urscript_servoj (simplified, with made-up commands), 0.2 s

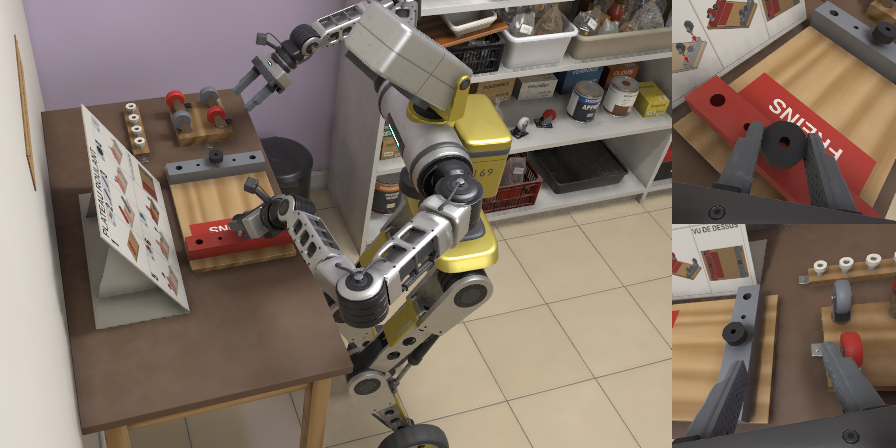R joints 82 116 -90 136 -100 31 10, 374 -377 979, 76 20 -62, 26 -97 0, 62. L joints 84 41 -99 122 -134 40 46, 437 -6 921, 44 -62 -65, -81 -58 0, 35. Torso joints 377. Base. Camera 628 1261 2169, -22 -68 -70, -97 23 8
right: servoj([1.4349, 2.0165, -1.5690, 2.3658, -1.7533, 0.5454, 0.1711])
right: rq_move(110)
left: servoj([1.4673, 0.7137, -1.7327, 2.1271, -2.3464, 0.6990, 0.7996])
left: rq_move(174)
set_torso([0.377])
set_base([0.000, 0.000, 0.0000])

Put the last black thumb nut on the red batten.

right: servoj([1.4349, 2.0165, -1.5697, 2.3651, -1.7517, 0.5442, 0.1692])
left: servoj([1.4544, 0.6952, -1.7233, 2.1221, -2.3662, 0.7143, 0.8202])
left: rq_move(198)
